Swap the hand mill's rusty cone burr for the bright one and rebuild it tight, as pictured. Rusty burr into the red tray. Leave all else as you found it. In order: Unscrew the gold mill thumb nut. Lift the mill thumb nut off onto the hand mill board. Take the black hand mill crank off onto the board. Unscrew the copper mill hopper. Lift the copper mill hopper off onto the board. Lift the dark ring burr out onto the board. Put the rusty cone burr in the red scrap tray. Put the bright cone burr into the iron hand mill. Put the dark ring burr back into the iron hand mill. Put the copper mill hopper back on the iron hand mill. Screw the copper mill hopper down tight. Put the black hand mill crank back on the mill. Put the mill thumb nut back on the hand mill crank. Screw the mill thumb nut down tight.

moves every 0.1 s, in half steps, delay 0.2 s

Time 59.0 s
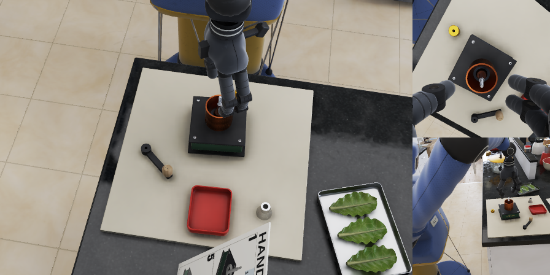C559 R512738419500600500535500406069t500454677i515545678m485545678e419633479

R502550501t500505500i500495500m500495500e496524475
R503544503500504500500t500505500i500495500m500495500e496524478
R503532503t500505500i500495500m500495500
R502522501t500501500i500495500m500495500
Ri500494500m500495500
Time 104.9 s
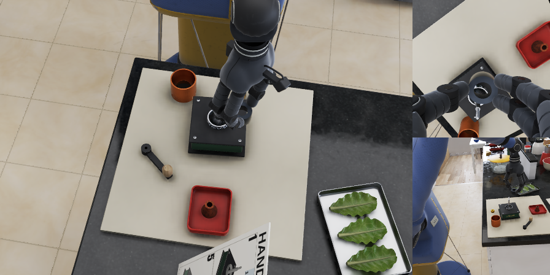C559 R520735409501600499430500429032t500472677i515526678m485527678e443617494

R484506524e485500505
Re496502499
R503498503
hold
hold
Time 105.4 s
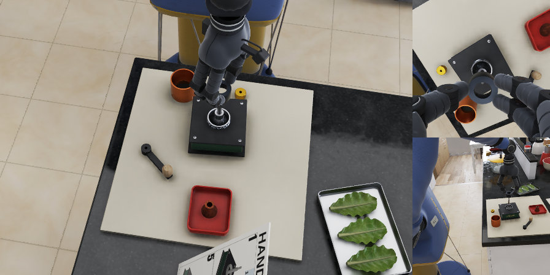C559 R512734419500600500437500422032t500472677i515526678m485527678e433616499

hold
R502516501
R503534503
R500544503
R500544503
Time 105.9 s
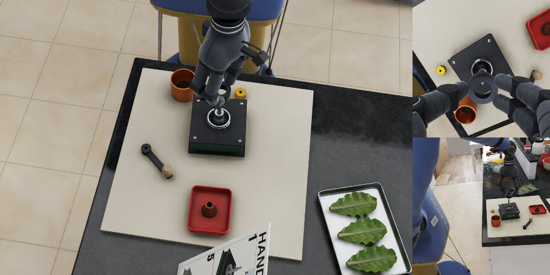C559 R512736419500600500437500423032t500472677i515526678m485527678e433616498

R502546504
R502546504
R503544503e497516476
R502540501e499516477
R503534503e497516479
